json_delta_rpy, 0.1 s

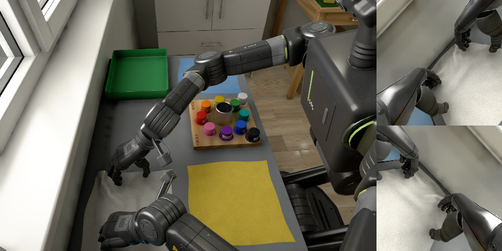R 627 99 25, 0 0 -100, 96 27 0, 60, tips 15 12 125, 21 88 126, 4 85 126, -13 85 122, -28 91 108. L 615 266 25, -1 0 -100, -97 23 0, 52, tips 15 -14 124, 21 -80 125, 4 -82 125, -12 -82 122, -28 -79 109. Base. Camera 476 502 687, -1 -67 -74, -100 1 0

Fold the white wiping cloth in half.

{"right": {"position": {"x": 1.3, "y": -0.3, "z": -0.2}, "rotation": {"roll": 0.0, "pitch": 0.0, "yaw": 0.4}, "grip": 0.53}, "left": {"position": {"x": 0.8, "y": -0.1, "z": -0.3}, "grip": 0.49, "thumb": {"thumb_x": -0.1, "thumb_y": -1.8, "thumb_z": 0.0}, "ring": {"ring_x": 0.0, "ring_y": 1.9, "ring_z": 0.0}}}
